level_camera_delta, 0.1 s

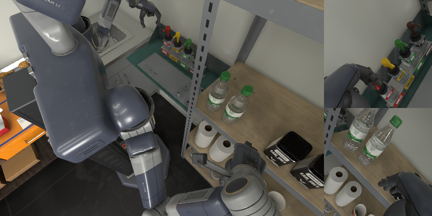R 174 519 91, 0 100 0, 58 0 81, 96, tips 15 -12 123, 21 106 124, 4 106 125, -13 107 122, -28 104 102. L -100 552 842, -1 100 0, -96 -1 -30, 60, tips 15 -9 124, 24 -84 125, 7 -84 125, -10 -40 66, -21 -39 59. Base. Camera 1744, -6 87 49, 100 7 0

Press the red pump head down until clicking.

done
